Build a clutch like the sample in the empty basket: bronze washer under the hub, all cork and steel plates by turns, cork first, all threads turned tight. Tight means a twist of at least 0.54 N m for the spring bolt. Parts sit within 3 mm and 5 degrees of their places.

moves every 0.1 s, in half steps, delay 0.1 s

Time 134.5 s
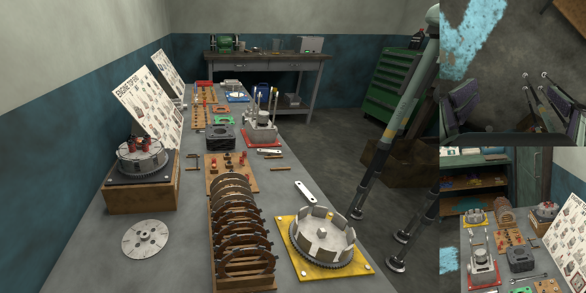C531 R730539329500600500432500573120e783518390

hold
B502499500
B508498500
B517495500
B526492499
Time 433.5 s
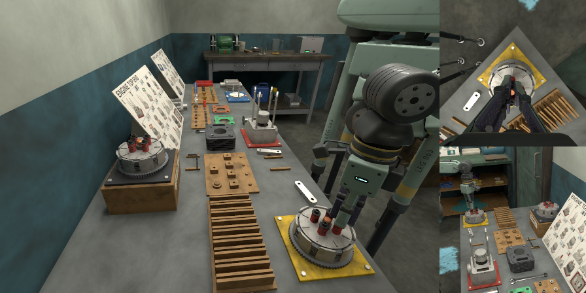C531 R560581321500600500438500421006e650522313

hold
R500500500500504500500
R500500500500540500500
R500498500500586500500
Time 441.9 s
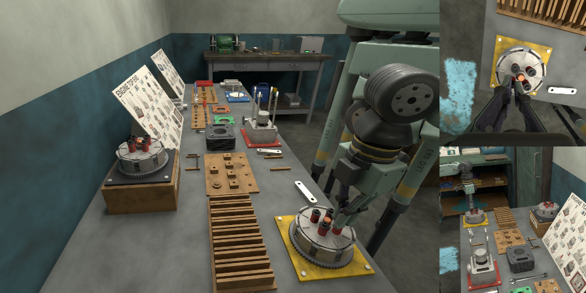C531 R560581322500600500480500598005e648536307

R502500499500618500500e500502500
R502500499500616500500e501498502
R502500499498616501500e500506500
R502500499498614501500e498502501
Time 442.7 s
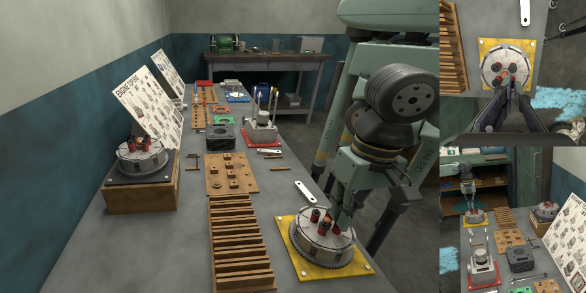C531 R560581321500600500600500502005e648536307

R499500498498614501500e503494503
R499500498498616501500e500502500
R499500498500612500500e491528489
R500500500500578500500
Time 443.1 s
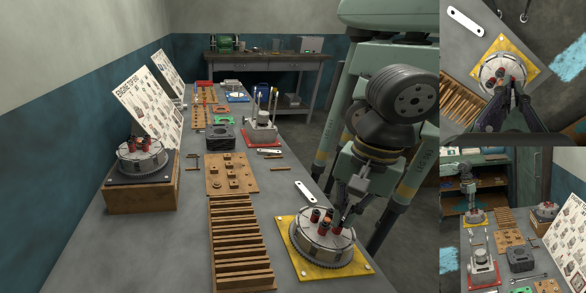C531 R560581321500600500567500425005e649536307

R500500500
R500500500500506500500
hold
hold
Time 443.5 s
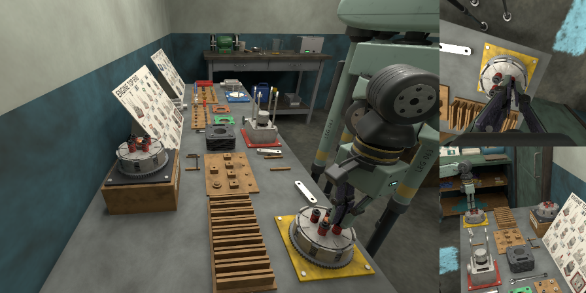C531 R560581321500600500537500407005e647541306

R500500500500500500510
R500500500500500500506
hold
hold
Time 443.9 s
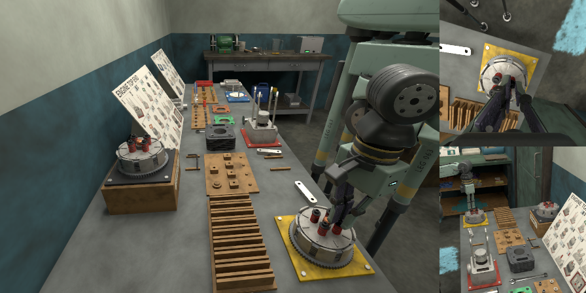C531 R560581321500600500537500407011e647541305

R500500500500496500500
R500496500500460500500e507476508
R501492502500414500500e512452516
R501494502500392500500e514442522
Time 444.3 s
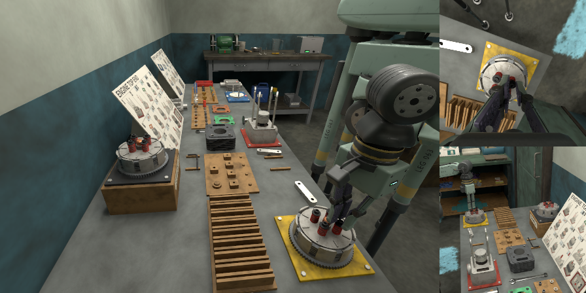C531 R560581321500600500548500413012e648539306

R501498502500386500500
R501500502500386500500e511444525
R501500502501386502500
R501500502501384502500e506478513
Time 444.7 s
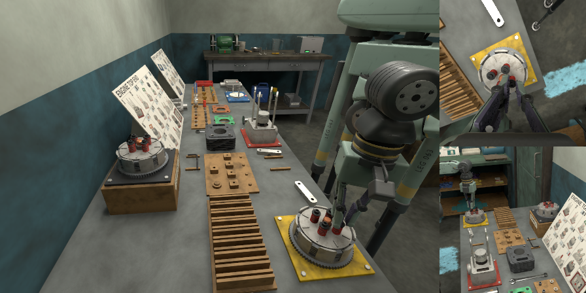C531 R560580321500600500598500478012e650526311

R500500503501386502500e500502500
R498500501500388500500e499502498
R498500501502384499500e497500497
R498500501502384499500e497500497
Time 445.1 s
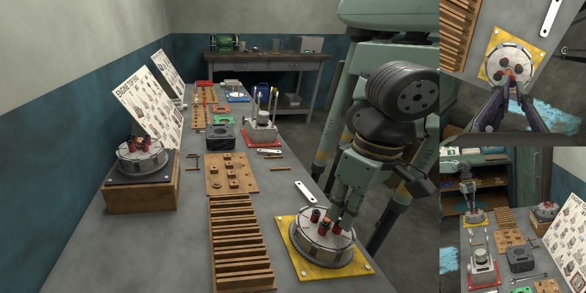C531 R560580321500600500580501560012e651523313

R498500501500384500500e498494501
R498500501500384500500e499502498
R500498500501384502500e500502500
R499500498501386502500e498498501
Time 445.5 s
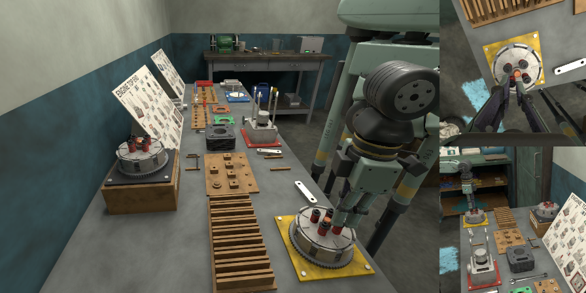C531 R560580322500600500504500600012e650523312

R499500498500386500500e497504497
R499500498502384499500e497498500
R499500498503386500500e498496501
R499500498500382500500e499508496
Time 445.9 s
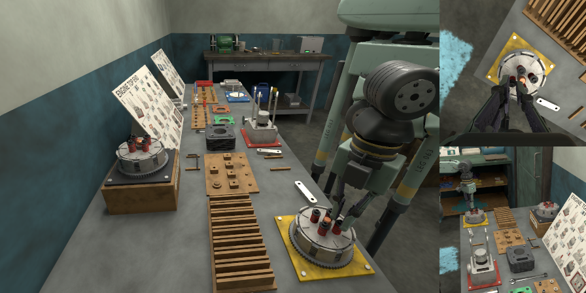C531 R560580322500600500427500569012e650523312

R499500498500384500500e500500500
R499500498500386500500e501496502
R502500499500386500500e500508497
R502504499500386500500e501498502
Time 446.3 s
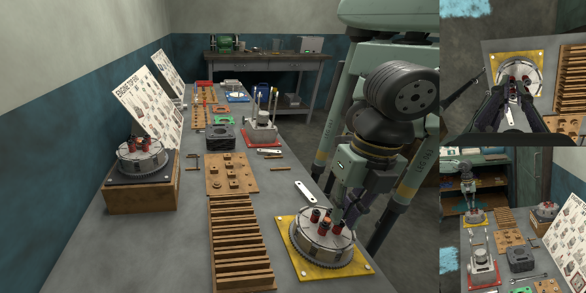C531 R560580321500600500401500487012e650523312

R500508500501388502500
R500506500501424502500
R500502500500470500500
hold
